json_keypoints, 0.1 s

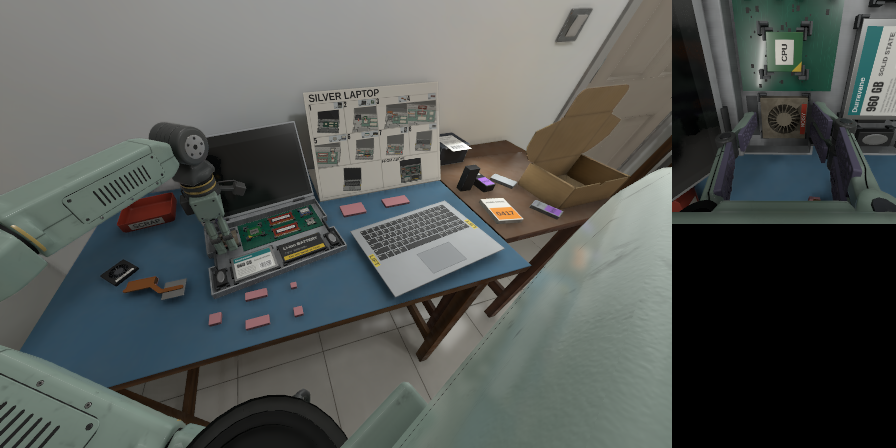R 722 -79 25, 0 0 -100, -98 21 0, 65. Base. Head -38 44. Camera 221 -50 464, 57 -44 -69, -61 -79 0
{"arm": {"points": [721.5, -78.3, 144.8, 763.2, -87.4, 24.9, 680.2, -70.0, 24.6]}, "base": [0.0, 0.0, 0.000], "head": [-0.657, 0.764]}

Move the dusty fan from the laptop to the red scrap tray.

{"arm": {"points": [721.5, -78.2, 144.9, 755.4, -85.7, 25.0, 688.1, -71.6, 24.8]}, "base": [0.0, 0.1, 0.000]}
